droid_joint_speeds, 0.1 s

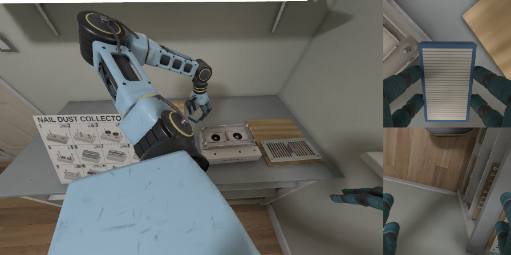R joints 108 22 -87 99 108 -97 -12, 411 -21 275, 0 0 -100, 0 100 0, 112, tips 19 -66 131, 19 66 131, -19 66 131, -19 -66 131. L joints 42 127 -66 119 106 -64 -60, 255 528 133, 0 1 -100, -57 82 1, 51, tips 18 33 131, 19 -34 131, -19 -34 131, -19 33 131. Torso joints 700. Base. Head 72 49. Camera 76 76 578, 20 63 -75, 95 -30 0

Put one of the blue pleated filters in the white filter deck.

[0.00, 0.00, 0.00, 0.00, 0.00, 0.00, 0.00, 0.00, 0.000, 0.000, 0.000, 0.000, 0.000, 0.000, 0.000, 0.000, 0.000, 0.000, 0.000, 0.000, -0.04, -0.24, 0.32, 0.35, -0.19, -0.16, -0.26, 0.68, 0.000, 0.000, 0.000, 0.000, 0.000, 0.000, 0.000, 0.000, 0.000, 0.000, 0.000, 0.000, 0.000, 0.000, 0.000, 0.00, 0.00, 0.00]
